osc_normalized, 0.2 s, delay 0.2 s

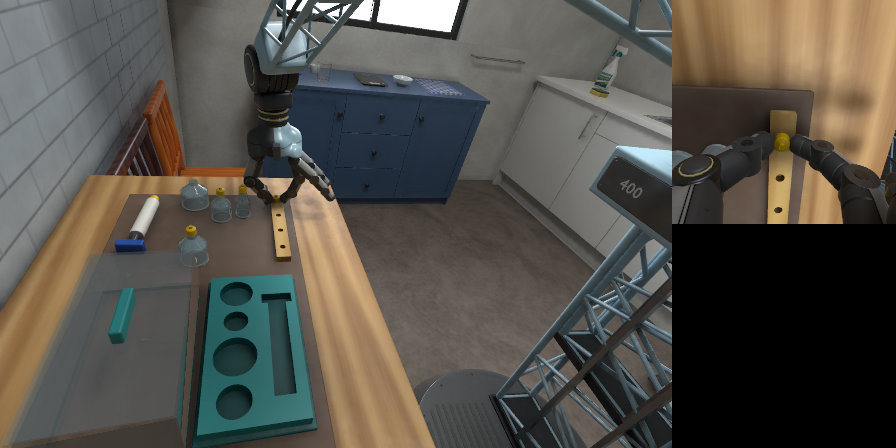R 673 -376 45, -8 -1 -100, -99 -9 8, 13, tips 0 -22 175, 30 121 160, 0 15 177, -30 119 162. Camera 683 320 486, -18 -79 -59, -98 12 14

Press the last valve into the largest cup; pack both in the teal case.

[0.082, 0.004, 0.118, 0.000, -0.002, 0.027, 1.00, 0.000, 0.012, -0.004, 0.000, 0.010, -0.016, 0.000, -0.019, -0.008, 0.000, 0.000, 0.000]
